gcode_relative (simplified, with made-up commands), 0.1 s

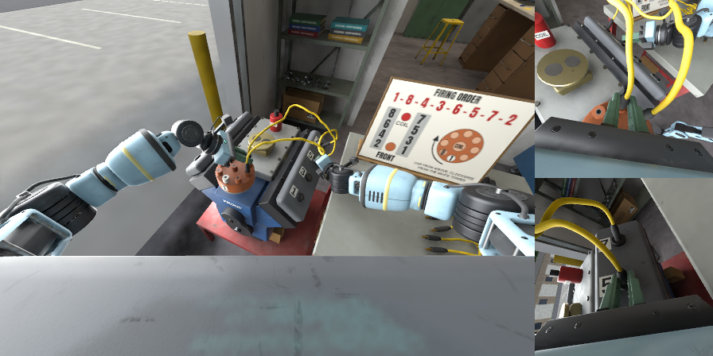R 648 -228 858, 88 6 -48, -32 -66 -68, 14. L 550 66 971, 20 -72 -67, -97 -26 -1, 15. Base. Head 0 52. Camera 116 0 1415, 62 0 -79, 0 -100 0

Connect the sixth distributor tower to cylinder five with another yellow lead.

T1 G91 G1 X0.0 Y0.0 Z0.0 A0.0 B0.0 C0.0 S0.0
T2 G91 G1 X0.0 Y0.0 Z0.0 A0.0 B0.0 C0.0 S0.0
